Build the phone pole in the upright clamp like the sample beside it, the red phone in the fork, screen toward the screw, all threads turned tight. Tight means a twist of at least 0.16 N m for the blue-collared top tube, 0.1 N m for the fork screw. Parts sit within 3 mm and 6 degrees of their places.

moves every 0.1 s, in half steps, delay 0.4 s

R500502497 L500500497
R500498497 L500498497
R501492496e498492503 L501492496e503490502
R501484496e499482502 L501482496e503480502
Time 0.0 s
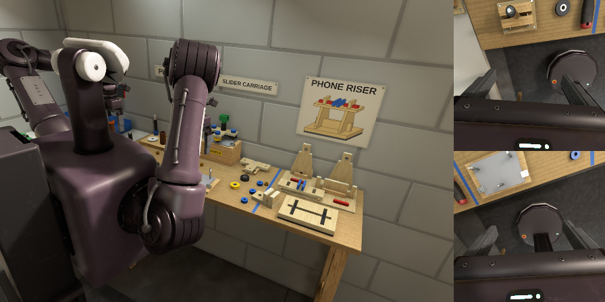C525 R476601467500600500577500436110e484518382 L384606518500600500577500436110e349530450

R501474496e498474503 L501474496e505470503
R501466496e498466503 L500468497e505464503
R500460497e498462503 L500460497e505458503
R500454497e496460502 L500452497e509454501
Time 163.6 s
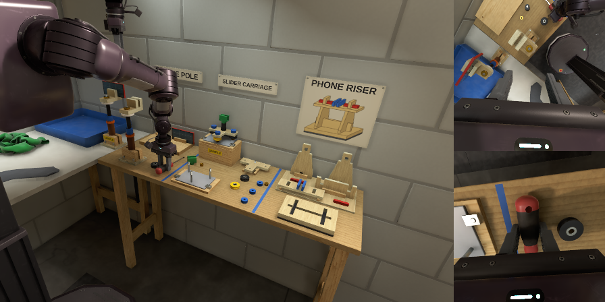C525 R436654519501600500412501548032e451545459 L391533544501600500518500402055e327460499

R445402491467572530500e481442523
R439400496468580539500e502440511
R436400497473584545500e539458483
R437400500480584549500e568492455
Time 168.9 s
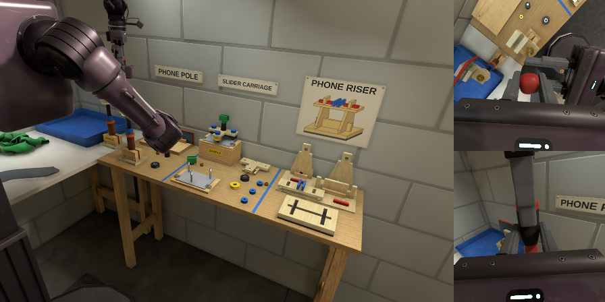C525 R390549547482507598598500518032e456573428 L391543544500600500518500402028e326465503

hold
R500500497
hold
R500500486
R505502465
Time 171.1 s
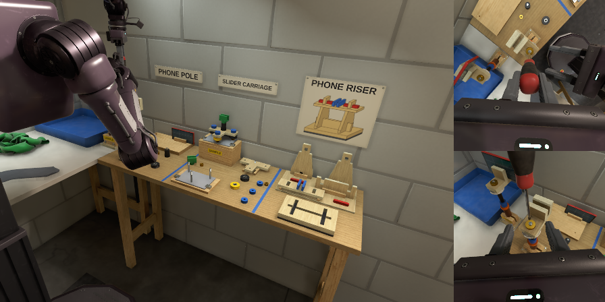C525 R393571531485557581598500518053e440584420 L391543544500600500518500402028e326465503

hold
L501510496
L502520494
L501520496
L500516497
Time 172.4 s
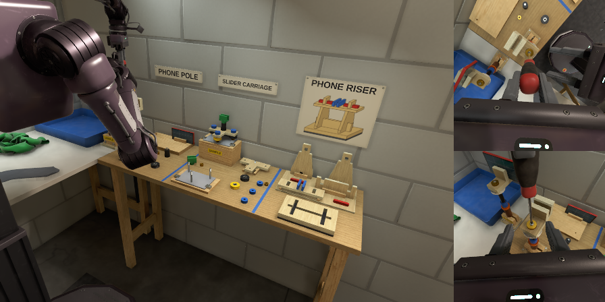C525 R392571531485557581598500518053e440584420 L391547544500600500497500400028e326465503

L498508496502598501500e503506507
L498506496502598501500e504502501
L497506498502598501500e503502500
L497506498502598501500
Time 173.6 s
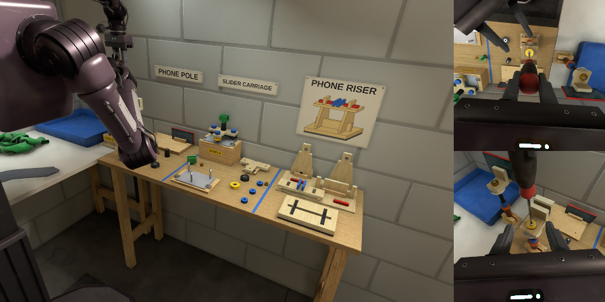C525 R393571531485557581598500518053e440584420 L390548544500600499415500553028e326464503

hold
L500494497502492501500
L498484499502478501500
L498482499502452501500
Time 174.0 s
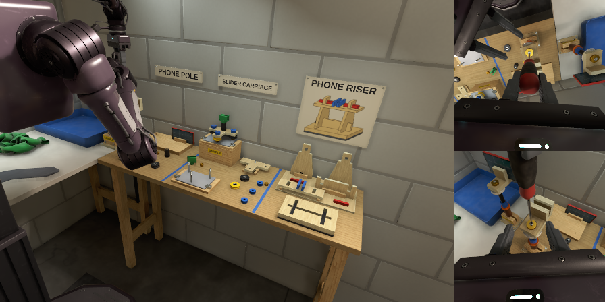C525 R393571531485557581598500518053e440584420 L390548544500600500431500572028e326465503

L501492496500426500500
L500498497500406500500e505512511
L500498497500396500500e508504503
L501498498500394500500e510498497
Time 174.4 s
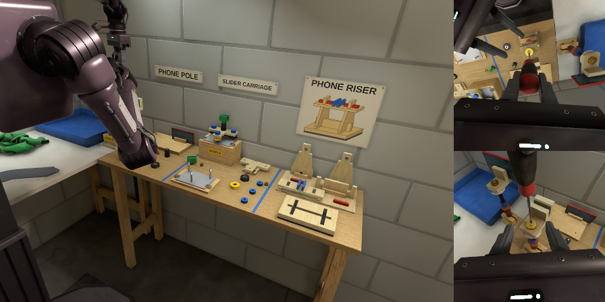C525 R393571531485557581598500518053e440584420 L390546544500600500425500567028e326465503

R500496500503500500500 L502498497500392500500e510498497
R497472508519500504500 L501498496500392500500e510498497
R496446517539500508500 L501498496500392500500e510498497
R498430520551500511500e610438514 L502498497500394500500e511498498
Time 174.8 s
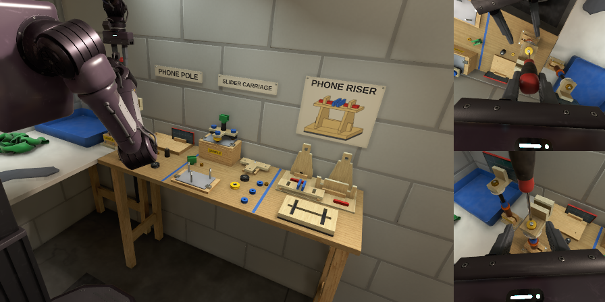C525 R393571531485557581598500518053e440584420 L390545544500600500400500495028e326466505

R498422523555498512500 L502498497500396500500e512502501
R497432532549500510500 L500498497500402500500e510500500
R493450541537502506500 L498500499500410500500e510500500
R489474541520500502500 L496500499500430500500e511496495
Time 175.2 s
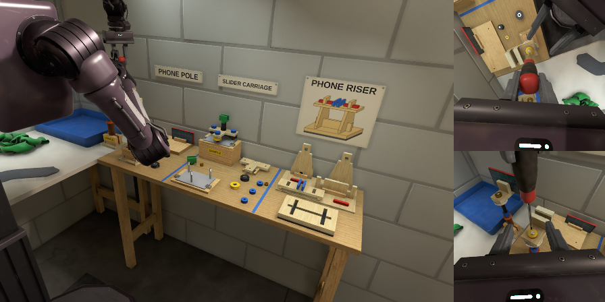C525 R392563534483540590598500518053e458575422 L391544544500600500435500424028e326466504

R490492535509500501460 L497500498498450499500
R496500519502500501460 L500500497500472500500e510498497
R498502506500500500460
hold
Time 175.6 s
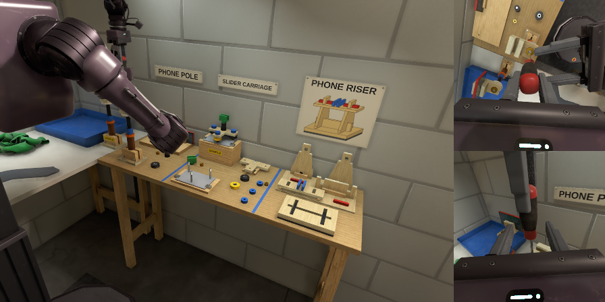C525 R391549543482509598598500518053e459572427 L391543544500600500501500400028e326466504

R501500496500500500460
R500500497500500500465
hold
hold
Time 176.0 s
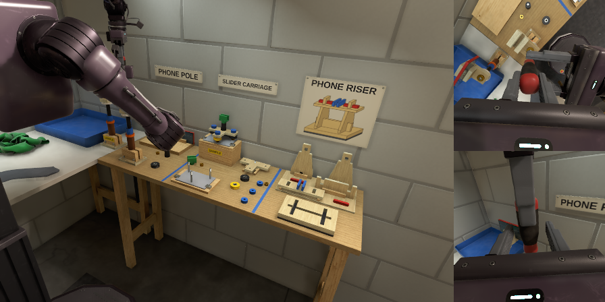C525 R390549547482507598598500518042e458572429 L391543545500600500518500402028e326465504

hold
hold
hold
hold
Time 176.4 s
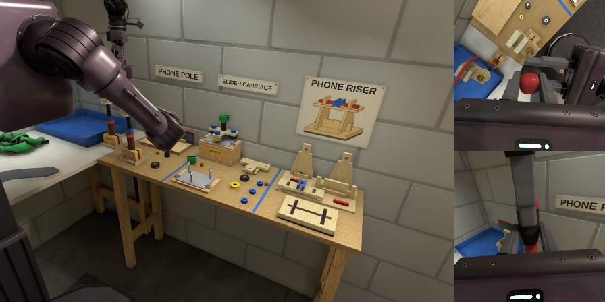C525 R390549547482507598598500518032e458572429 L391543545500600500518500402028e327465504

R501500496
hold
hold
L498502496500500500520
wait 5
L500498497
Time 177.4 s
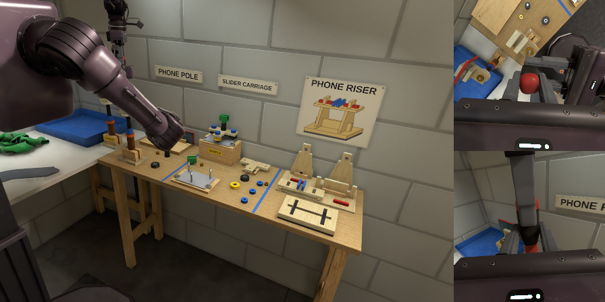C525 R391549547482507598598500518032e458572429 L391543545500600500518500402028e326465504

L501482496
L501462496
L501456496e520478475
R500500493 L501460496e521476471
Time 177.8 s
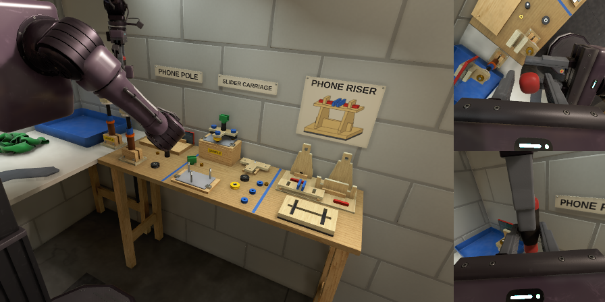C525 R391549547482507598598500518032e458572429 L391543545500600500518500402048e326465504

R504502473 L499476494e518484478
R510502448 L498492496
R515502423500498500500
R517506409497496500500e548490436
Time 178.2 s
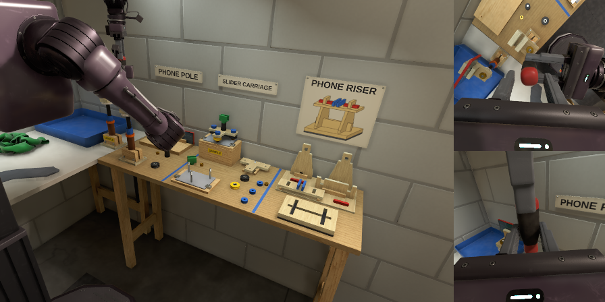C525 R391549547482507598598500518032e458572429 L391537545500600500518500402048e328462501

R517524431491482496500e574454450 L501502496
R514544466483464493500e593416472
R519558484477456491500e585404486
R524574487469450485500e564412496
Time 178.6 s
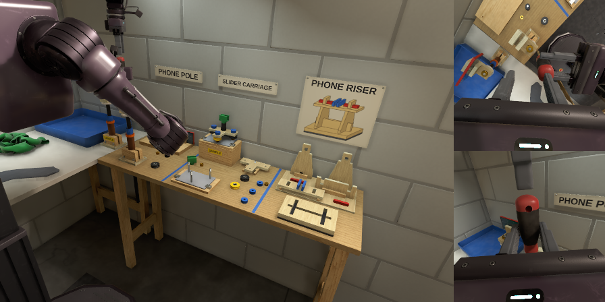C525 R392549537481508598598500519032e462572421 L391533545500600500518500402048e329460498

R526592487463434476500e542424517
R534604482461422468500e522434549
R542608478463420462500e503436583
R545606478469418457500
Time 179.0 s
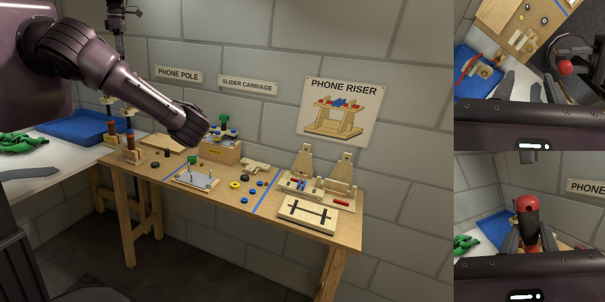C525 R396557527461519590592499540032e479558412 L391533544500600500518500402048e329460498

R547602479477418452500
R550602481486420451500
R553600483494420449500
R556598486502418448500
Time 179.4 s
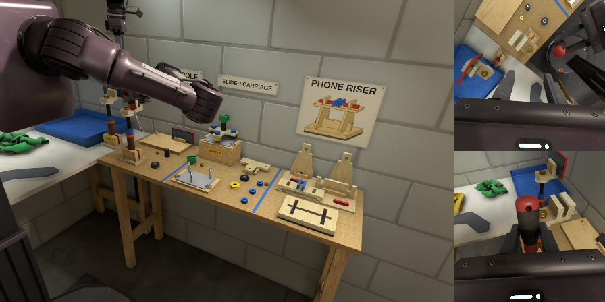C525 R404582522429555543551499586032e483541427 L391533544500600500518500402048e329460498

R561594489511418446500
R565594494518420449500
R566594500528418453500
R564596503533420460500
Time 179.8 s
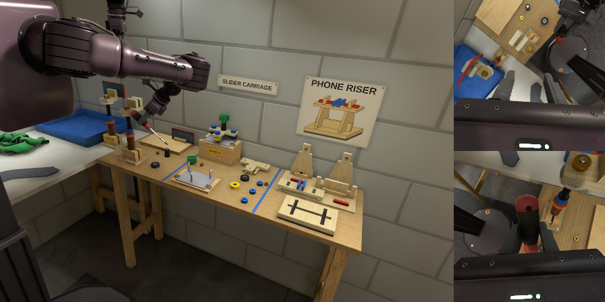C525 R414602519439579500499499600032e473530447 L391533545500600500518500402048e329460498

R558596504536424466500
R543598505530440475500
R522600503516468487500
R506592502508490496500
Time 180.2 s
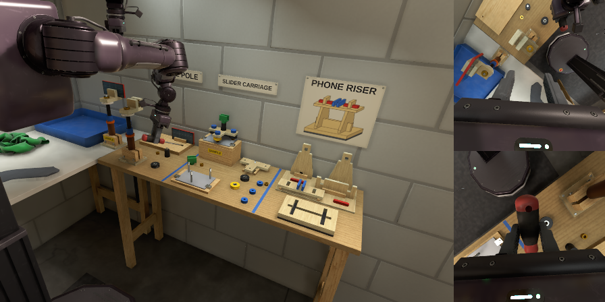C525 R429625518483597486434499575032e457526462 L391533545500600500518500402048e329460498

R502574501504498498500
R500552500
R500532497
R500518497
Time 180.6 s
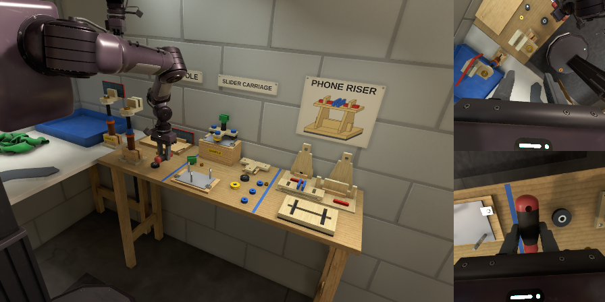C525 R436644519500600498412500548032e455532462 L391533544500600500518500402048e329460498

hold
R500502497
hold
hold
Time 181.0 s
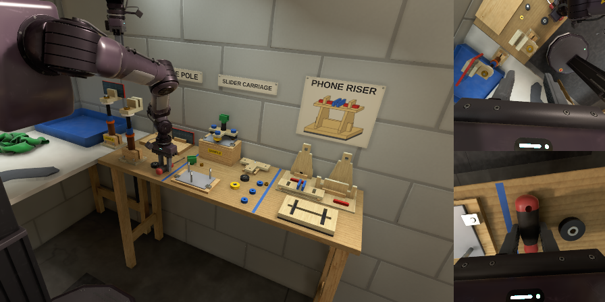C525 R437657519500600500412500547032e449541462 L391533545500600500518500402048e329460498

hold
R500502497500500500511 L497526500506508502500
R500498497 L495552507512516501490
R500478497 L495574511516522501500
R501454498 L495588514522526501480
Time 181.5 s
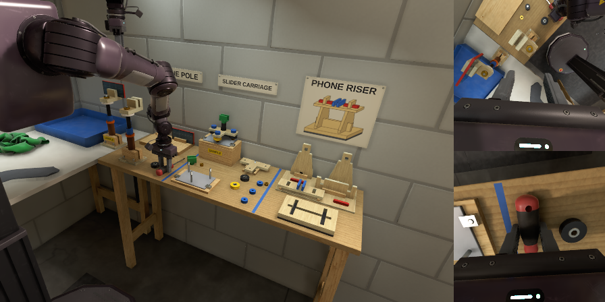C525 R437658519501600500412500547032e449541462 L391533544500600500518500402048e329460498

R501438498 L495594514523528499500e477544540
R503430492 L496594512523530499500e475556546
R512430479e544442489 L497594515524530497500e476564549
R526436460 L498588513522528496500e479560541
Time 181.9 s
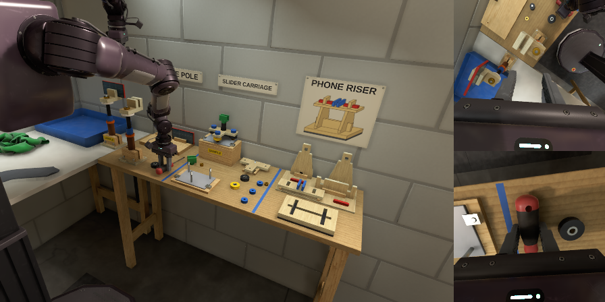C525 R437653519501600500412500547042e452537462 L390548548500599512502512401029e324464503

R537448443 L499570509517522497500e487542525
R544458431 L501548506514516498500
R549464427 L502524501
R549464427 L500508497
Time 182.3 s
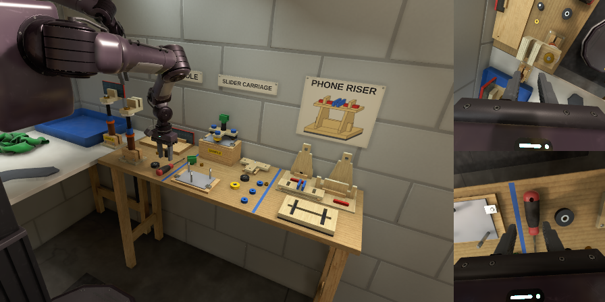C525 R439637515501600500412501547043e463525458 L390569551506596527480528406028e318477513

R546464427
R545464429
R545464429
R545466429
